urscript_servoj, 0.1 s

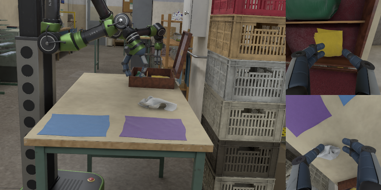R joints -3 -11 125 -15 -77 -159, 442 -232 1033, 0 -1 -100, -94 34 0, 46, tips 0 -32 146, 12 31 147, -12 31 147. L joints 35 23 75 -26 -77 -127, 518 570 977, 1 -11 -99, 5 99 -11, 44, tips 0 31 146, 12 -30 147, -12 -30 147. Torso joints 785. Base. Camera 587 -1621 1286, -7 97 -25, 100 9 5
servoj([-0.0468, -0.1903, 2.1822, -0.2620, -1.3427, -2.7738]) # right
rq_move(162) # right
set_thumb([0.000, -0.032, 0.146]) # right
set_index([0.012, 0.031, 0.147]) # right
set_middle([-0.012, 0.031, 0.147]) # right
servoj([0.6136, 0.4066, 1.3043, -0.4549, -1.3393, -2.2094]) # left
rq_move(166) # left
set_thumb([0.000, 0.031, 0.146]) # left
set_index([0.012, -0.030, 0.147]) # left
set_middle([-0.012, -0.030, 0.147]) # left
set_torso([0.785])
set_base([0.000, 0.000, 0.0000])

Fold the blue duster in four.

servoj([-0.0470, -0.1893, 2.1809, -0.2621, -1.3424, -2.7733]) # right
rq_move(161) # right
set_thumb([0.000, -0.033, 0.146]) # right
set_index([0.012, 0.030, 0.147]) # right
servoj([0.5968, 0.3467, 1.4449, -0.4732, -1.3743, -2.2647]) # left
rq_move(163) # left
set_index([0.012, -0.031, 0.147]) # left
set_middle([-0.012, -0.031, 0.147]) # left
set_base([0.000, 0.000, 0.0001])
